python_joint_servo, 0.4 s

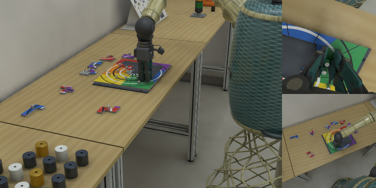R joints 133 50 40 133 -79 -62 -93, 536 -220 33, 0 1 -100, 33 94 1, 18. Torso joints 533. Base. Camera 485 1478 747, 4 -90 -43, -100 -4 -1
arm.servo_j([2.327, 0.877, 0.694, 2.321, -1.370, -1.085, -1.620])
arm.gripper.move(0.018)
torso.move(0.533)
base.move(0.000, 0.000, 0.000)

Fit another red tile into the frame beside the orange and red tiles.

arm.servo_j([2.383, 0.908, 0.704, 2.299, -1.304, -1.140, -1.686])
arm.gripper.move(0.025)
